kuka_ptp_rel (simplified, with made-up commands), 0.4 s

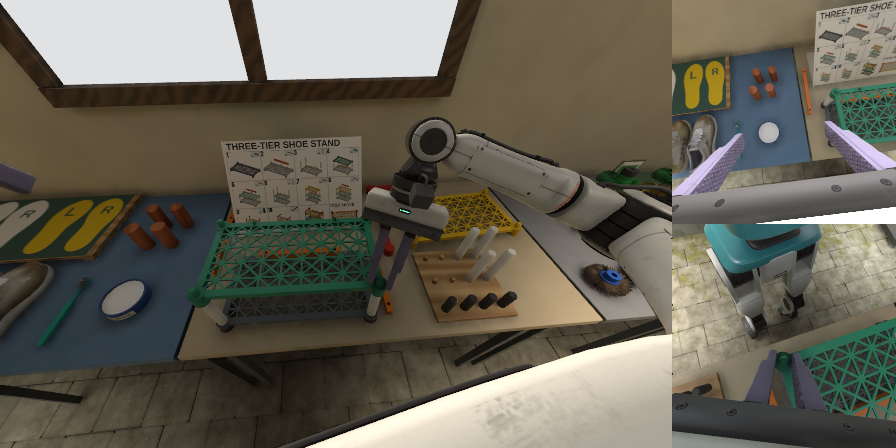R joints 64 50 -60 113 103 -99 -80, 337 -163 191, -31 28 -91, 61 79 3, 25. L joints -16 117 38 103 113 -78 18, 479 368 419, 41 -7 -91, -18 -98 0, 128. Torso joints 395. Base. Head -15 47. Camera 147 -20 584, 66 -18 -73, -26 -97 0

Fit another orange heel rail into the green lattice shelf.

R: GRIP(35.5)
L: PTP_REL {A1 -0.05, A2 -0.04, A3 -0.04, A4 -0.17, A5 -0.02, A6 -0.01, A7 -0.19}
